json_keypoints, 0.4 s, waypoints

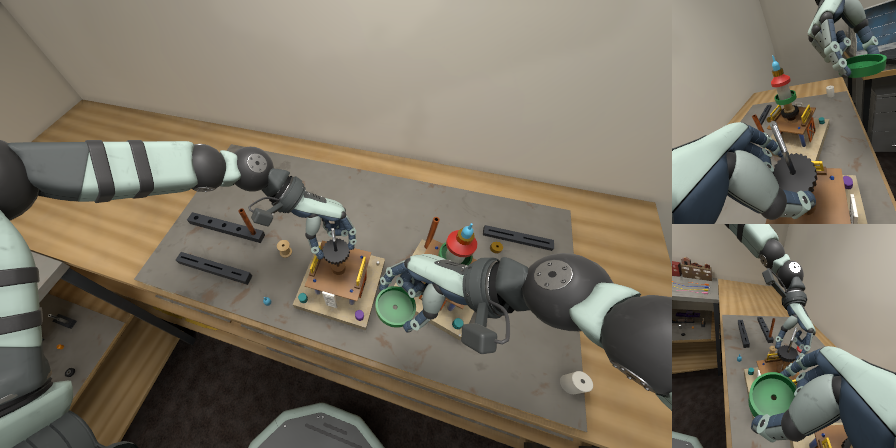R 378 -92 242, -39 38 -84, 71 71 0, 33, tips 13 8 105, 13 72 106, 5 37 54, -8 35 48. L 470 35 178, -42 -33 -85, -57 82 -3, 30, tips 13 -9 104, 12 -66 105, 6 -37 55, -8 -36 48. Base. Camera 219 -87 675, 50 23 -83, 32 -94 -7
{"right": {"points": [424.6, -137.4, 342.5, 359.2, -110.4, 242.0, 396.9, -72.7, 241.7], "thumb": [12.9, 8.3, 104.7], "index": [13.2, 71.6, 105.6], "middle": [5.3, 36.8, 54.4], "ring": [-8.1, 35.1, 48.4]}, "left": {"points": [520.3, 74.5, 279.4, 455.9, 56.0, 176.7, 484.5, 14.8, 178.5], "thumb": [12.7, -8.8, 104.0], "index": [11.9, -66.0, 105.4], "middle": [5.5, -36.9, 54.6], "ring": [-8.2, -35.6, 47.7]}, "base": [0.0, 0.0, 0.000]}

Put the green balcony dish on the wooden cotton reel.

{"right": {"points": [424.6, -137.4, 342.6, 364.4, -105.2, 242.0, 391.6, -77.9, 241.8], "thumb": [13.4, 15.5, 104.5], "index": [13.6, 64.9, 105.5], "middle": [5.3, 36.9, 54.4], "ring": [-8.1, 35.2, 48.3]}, "left": {"points": [519.8, 76.6, 247.9, 459.8, 51.9, 145.4, 479.8, 23.0, 146.6], "thumb": [12.7, -16.6, 103.4], "index": [13.2, -58.5, 104.2], "middle": [5.5, -36.9, 54.5], "ring": [-8.2, -35.7, 47.7]}}
